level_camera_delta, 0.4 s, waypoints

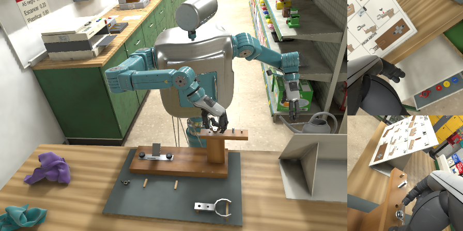R 74 606 745, -2 100 0, 85 2 -53, 28, tips 15 17 124, 15 76 125, 6 43 74. L 433 730 978, -1 99 13, -4 -13 99, 96, tips 15 12 123, 21 -106 124, 4 -106 125. Base. Camera 812, -8 58 81, 99 13 0

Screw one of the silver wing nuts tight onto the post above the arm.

R500501499501406500497t501503500i500497500m500500500 L500500500 B500500500
